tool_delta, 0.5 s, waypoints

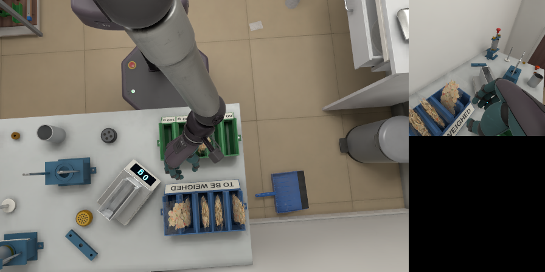R -51 796 -19, 18 88 -45, -92 0 -38, 30, tips 15 25 125, 21 69 125, 4 69 126, -13 70 122, -28 71 109. Base. Camera 1037, 0 99 10, 100 0 0

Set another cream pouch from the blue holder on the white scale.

R516546561499502501499t500500500i500500500m500500500r500500500l500500500 B500500500
